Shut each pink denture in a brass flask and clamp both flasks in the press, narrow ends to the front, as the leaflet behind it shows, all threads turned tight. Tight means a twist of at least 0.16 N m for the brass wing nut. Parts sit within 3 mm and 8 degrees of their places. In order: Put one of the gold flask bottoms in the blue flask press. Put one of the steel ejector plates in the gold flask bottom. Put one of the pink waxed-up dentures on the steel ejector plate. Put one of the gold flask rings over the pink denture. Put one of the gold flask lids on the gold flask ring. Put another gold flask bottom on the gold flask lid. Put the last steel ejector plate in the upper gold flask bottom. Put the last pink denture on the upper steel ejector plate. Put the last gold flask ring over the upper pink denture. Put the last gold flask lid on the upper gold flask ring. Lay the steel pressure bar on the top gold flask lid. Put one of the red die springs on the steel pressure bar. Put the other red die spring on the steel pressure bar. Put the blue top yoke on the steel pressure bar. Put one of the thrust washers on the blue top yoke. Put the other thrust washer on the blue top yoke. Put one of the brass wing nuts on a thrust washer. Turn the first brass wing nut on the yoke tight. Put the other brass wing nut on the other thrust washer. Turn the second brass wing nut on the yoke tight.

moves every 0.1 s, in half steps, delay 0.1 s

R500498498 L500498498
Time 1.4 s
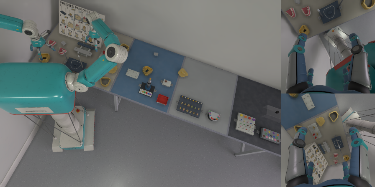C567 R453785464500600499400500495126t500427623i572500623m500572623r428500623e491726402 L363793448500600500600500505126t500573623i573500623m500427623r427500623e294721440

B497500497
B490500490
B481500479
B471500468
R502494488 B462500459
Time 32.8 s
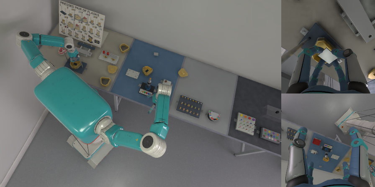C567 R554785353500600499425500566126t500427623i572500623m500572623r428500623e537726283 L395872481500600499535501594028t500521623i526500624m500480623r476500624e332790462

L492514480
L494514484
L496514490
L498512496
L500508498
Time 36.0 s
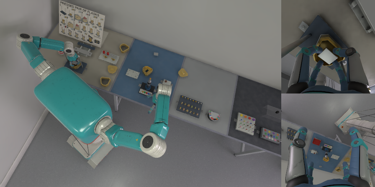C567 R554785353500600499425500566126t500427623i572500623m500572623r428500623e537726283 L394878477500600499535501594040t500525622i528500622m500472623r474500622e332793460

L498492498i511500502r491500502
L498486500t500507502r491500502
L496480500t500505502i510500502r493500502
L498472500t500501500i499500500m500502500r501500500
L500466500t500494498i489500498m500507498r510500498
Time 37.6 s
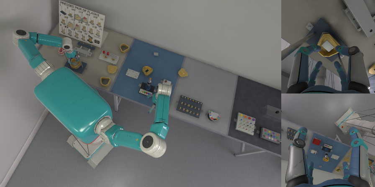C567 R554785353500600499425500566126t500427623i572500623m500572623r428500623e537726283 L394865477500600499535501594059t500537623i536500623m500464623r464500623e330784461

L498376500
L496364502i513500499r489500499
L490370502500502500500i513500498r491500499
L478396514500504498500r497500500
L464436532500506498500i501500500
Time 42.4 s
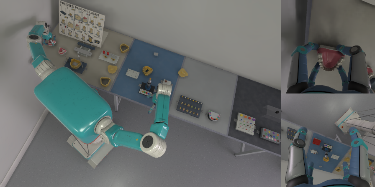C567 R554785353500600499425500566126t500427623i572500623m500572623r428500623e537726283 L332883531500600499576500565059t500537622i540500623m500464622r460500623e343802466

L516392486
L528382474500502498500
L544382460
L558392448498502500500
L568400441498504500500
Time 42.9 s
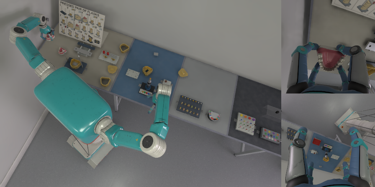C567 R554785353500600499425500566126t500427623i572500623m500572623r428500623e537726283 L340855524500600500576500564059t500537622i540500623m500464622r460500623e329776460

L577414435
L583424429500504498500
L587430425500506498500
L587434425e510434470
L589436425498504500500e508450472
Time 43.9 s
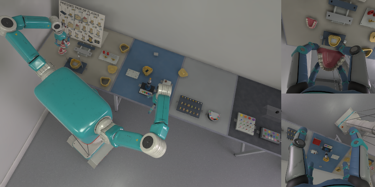C567 R554785353500600499425500566126t500427623i572500623m500572623r428500623e537726283 L385825484500600500581500559059t500537622i540500623m500464622r460500623e332739447

L538606468
L520620484
L508620490
L502606494
L500584496
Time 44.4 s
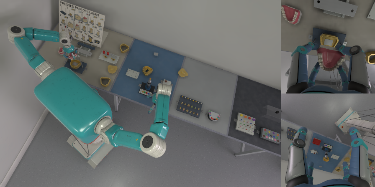C567 R554785353500600499425500566126t500427623i572500623m500572623r428500623e537726283 L393855478501600499581500559059t500537622i540500623m500464622r460500623e328773459

L500562498
L500536500
L500512500
hold
hold
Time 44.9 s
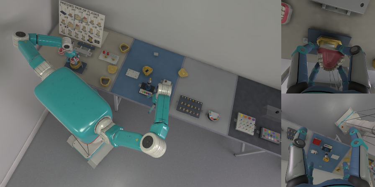C567 R554785353500600499425500566126t500427623i572500623m500572623r428500623e537726283 L393867478501600499581500559059t500537622i540500623m500464622r460500623e329786459

hold
L498514498
L498530498500498502500
L498532498
L498526498500498500500
L498520498
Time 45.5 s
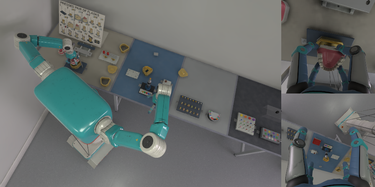C567 R554785353500600499425500566126t500427623i572500623m500572623r428500623e537726283 L393872478500600499580501560059t500537622i540500623m500464622r460500623e329791459

L500514500
L500510500
L500506500
L500502498
L500500498
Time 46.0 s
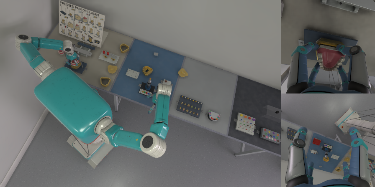C567 R554785353500600499425500566126t500427623i572500623m500572623r428500623e537726283 L393877478500600499580500560059t500537622i540500623m500464622r460500623e330794459

hold
L498498500
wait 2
L500498498t500493499i484499497m500512498r516499497
Lt500498499i495500499m500504499r506500499
Lt500501500i501500500m500499500r499500500
L500498500t500502500i502500500m500498500r498500500
Lt500503500i503500500m500497500r497500500
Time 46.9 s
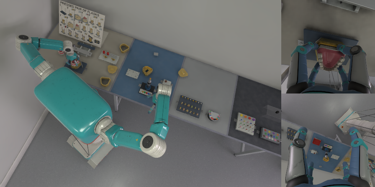C567 R554785353500600499425500566126t500427623i572500623m500572623r428500623e537726283 L393877478500600499580500560062t500538622i542500623m500463623r458500623e330794459

Lt500504500i504500500m500496500r496500500
Lt500510500i508500500m500489500r492500500
Li506500500r494500500
Lt500506501
Lm500496500
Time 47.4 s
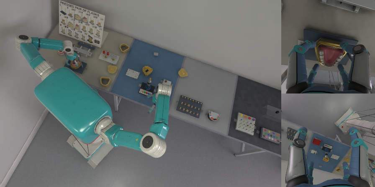C567 R554785353500600499425500566126t500427623i572500623m500572623r428500623e537726283 L393877478500600499580500560082t500548622i549500623m500453623r451500623e330794459

hold
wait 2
L500492498
L498486498
L498476500
L498468500
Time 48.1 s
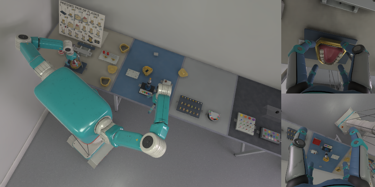C567 R554785353500600499425500566126t500427623i572500623m500572623r428500623e537726283 L392876478500600499580500560085t500549623i549500623m500450623r451500623e330793459

L500462500
L500462500
L500472500
L500480500
hold
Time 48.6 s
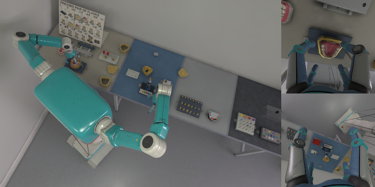C567 R554785353500600499425500566126t500427623i572500623m500572623r428500623e537726283 L393867478500600499580500560085t500549623i549500623m500450623r451500623e329787459

hold
hold
L498470500
L498438500
L500406500
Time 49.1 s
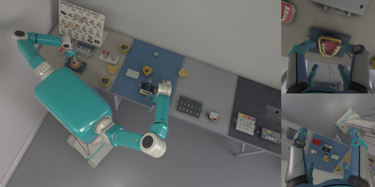C567 R554785353500600499425500566126t500427623i572500623m500572623r428500623e537726283 L392863478500600499580500560085t500549623i549500623m500450623r451500623e328784459

L500384502
L498382502
L498396500
L498420498
L500444498500500498500
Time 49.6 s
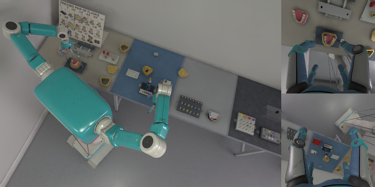C567 R554785353500600499425500566126t500427623i572500623m500572623r428500623e537726283 L392835478500600499580501560085t500549623i549500623m500450623r451500623e329758456

L500470500
L498490500500500500500
hold
hold
L510480494t500504500i504500500m500496500r496500500
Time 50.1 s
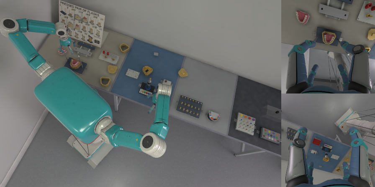C567 R554785353500600499425500566126t500427623i572500623m500572623r428500623e537726283 L392830478500600499580500560085t500549623i549500623m500450623r451500623e330749453

L524466484t500512500i512500500m500488500r488500500
L544476470t500513500i513500500m500488500r487500500e498584536
L564494459498500500500m500491500r491500500e512636562
L580508453
L594520445500500502500
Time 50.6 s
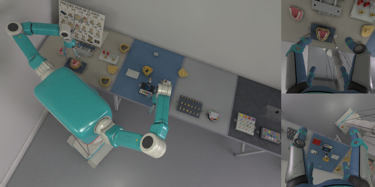C567 R554785353500600499425500566126t500427623i572500623m500572623r428500623e537726283 L404826471501600499580500561111t500562623i562500623m500438623r438500623e331765460

L607528435
L609534433
L605538433500498500500e634568541
L603540433e632542529
L601546435500498500500e628532517
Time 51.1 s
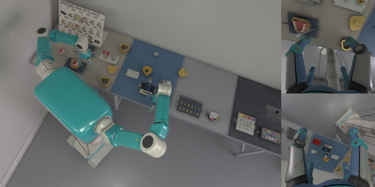C567 R554785353500600499425500566126t500427623i572500623m500572623r428500623e537726283 L432836455500600499579500562112t500563623i563500623m500438623r438500623e361794476

L596556439e620542501
L590568443
L578582449500498498500
L560588458
L540592472
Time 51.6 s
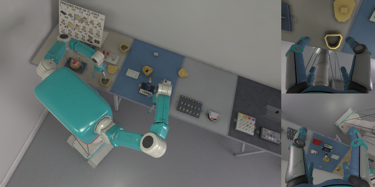C567 R554785353500600499425500566126t500427623i572500623m500572623r428500623e537726283 L456854440500600499578500563112t500563623i563500623m500438623r438500623e392807475

L522580484
L508560492
L500536498
L498514500
hold
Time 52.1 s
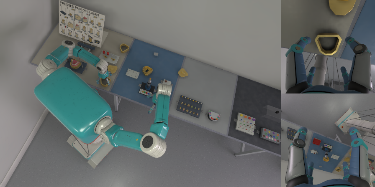C567 R554785353500600499425500566126t500427623i572500623m500572623r428500623e537726283 L460871437500600499578500563112t500563623i563500623m500438623r438500623e396817470

hold
hold
L502514504500498500500
L504532510
L502544508
L502546506
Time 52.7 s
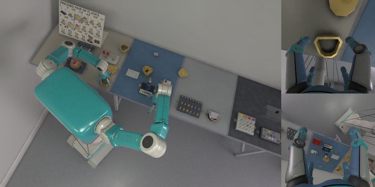C567 R554785353500600499425500566126t500427623i572500623m500572623r428500623e537726283 L461875438500600499577500563112t500563623i563500623m500438623r438500623e396818469

L500542500
L500534498
L500524498
L500518500
hold
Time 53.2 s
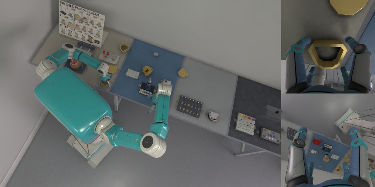C567 R554785353500600499425500566126t500427623i572500623m500572623r428500623e537726283 L461886439500600499577500563112t500563623i563500623m500438623r438500623e395822466

hold
L498498500
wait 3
Lt500491500i491500500m500508500r508500500
Lt500487500i488500500m500512500r512500500
Li488500500m500512500r512500500
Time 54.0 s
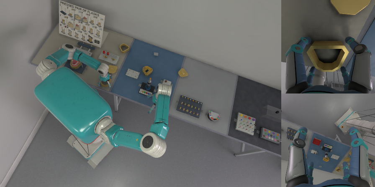C567 R554785353500600499425500566126t500427623i572500623m500572623r428500623e537726283 L461887439501600499577500563109t500561623i561500623m500439623r439500623e395823466

Lt500494500i499500500m500512500r511500500
Lt500506500i498500500m500502500r502500500
Lt500495501i481500500m500515499r515500499
Lt500481499i464500495m500531494r530500494
Lt500470496i454500488m500542487r541500487
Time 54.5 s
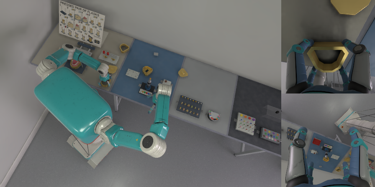C567 R554785353500600499425500566126t500427623i572500623m500572623r428500623e537726283 L461887439500600499577500563089t500555624i553500623m500452623r452500623e395823466

Lm500540487r541500487
Lt500473496
L500492498r540500487
L500482498
L500462500
L498440502
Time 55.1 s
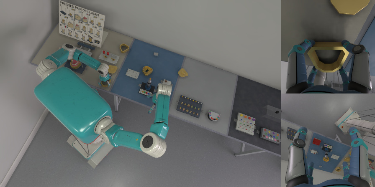C567 R554785353500600499425500566126t500427623i572500623m500572623r428500623e537726283 L461886439500600499577500563084t500552624i552500623m500454623r454500623e395823466

L492412504
L486386506500502500500
L474376514500504500500
L460376522500506500500
L444382532500508500500
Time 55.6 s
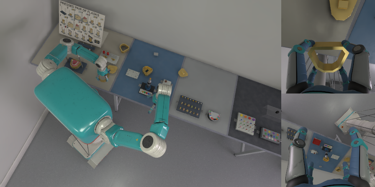C567 R554785353500600499425500566126t500427623i572500623m500572623r428500623e537726283 L458862441501600499578500562084t500552624i552500623m500454623r454500623e394812473

L430390539500510500500
L418402545500512500500
L410414549500514500500
L404428553500514502500
L398432557500512500500
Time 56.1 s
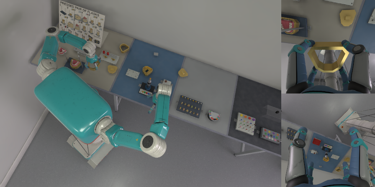C567 R554785353500600499425500566126t500427623i572500623m500572623r428500623e537726283 L439835451501600500584499554084t500552624i552500623m500454623r454500623e373793479

L396440557498512500500
L394444559500512500500
L394462559500508500500e381386421
L394486559500506500500
L406526553502504500500
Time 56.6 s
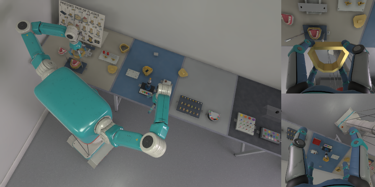C567 R554785353500600499425500566126t500427623i572500623m500572623r428500623e537726283 L411821467501600499589500545084t500552624i552500623m500454623r454500623e338768466

L426570541502504500500
L452604526
L476620514
L492620504
L498606498502500502500
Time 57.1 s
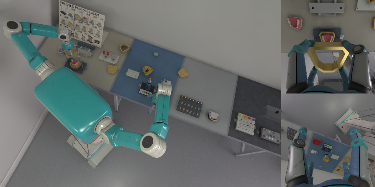C567 R554785353500600499425500566126t500427623i572500623m500572623r428500623e537726283 L394842477501600499591500542084t500552624i552500623m500454623r454500623e330760458

L500586496
L500560496
L500534498
L502510500
hold
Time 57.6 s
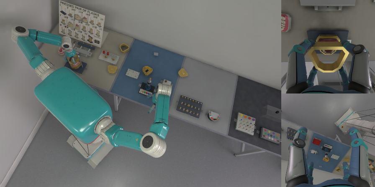C567 R554785353500600499425500566126t500427623i572500623m500572623r428500623e537726283 L393864477500600499591500542084t500552624i552500623m500454623r454500623e331777462

L500494498
hold
L498506500
L500526500
L500536500
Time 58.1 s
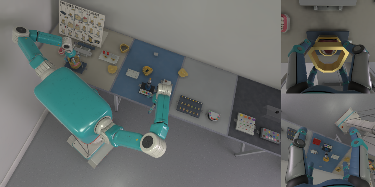C567 R554785353500600499425500566126t500427623i572500623m500572623r428500623e537726283 L393866477500600500591500542084t500552624i552500623m500454623r454500623e331778462

L500534500
L500526500500502500500
L498518498
L500512498
L500506500
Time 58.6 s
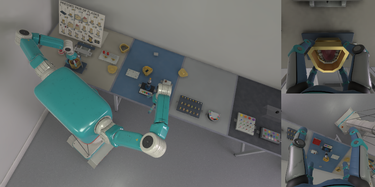C567 R554785353500600499425500566126t500427623i572500623m500572623r428500623e537726283 L393874477500600499591501541084t500552624i552500623m500454623r454500623e332785463

L500502500
L500502498
L500500498
L500500498
hold
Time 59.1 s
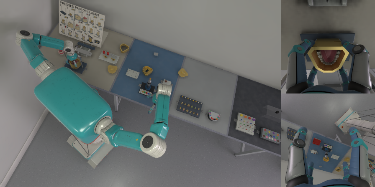C567 R554785353500600499425500566126t500427623i572500623m500572623r428500623e537726283 L394876477500600499591500541084t500552624i552500623m500454623r454500623e333787463

hold
L500496500
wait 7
Lt500481498i467499494m500529493r529499493
Lt500494500i490500500m500509499r509500499
Lt500501500i501500500m500499500r499500500
Lt500502500i502500500m500498500r498500500
Lt500503500i503500500m500497500r497500500
Lt500504500i504500500m500496500r495500500
Lt500510500i511500500m500485500r485500500
Lt500507500i508500500m500487500r487500500
Li504500500
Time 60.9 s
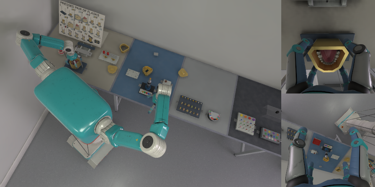C567 R554785353500600499425500566126t500427623i572500623m500572623r428500623e537726283 L394876477500600499591500541099t500559624i559500623m500447623r446500624e333787463

hold
hold
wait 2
L498490498t500499500
L498474498
L498442500
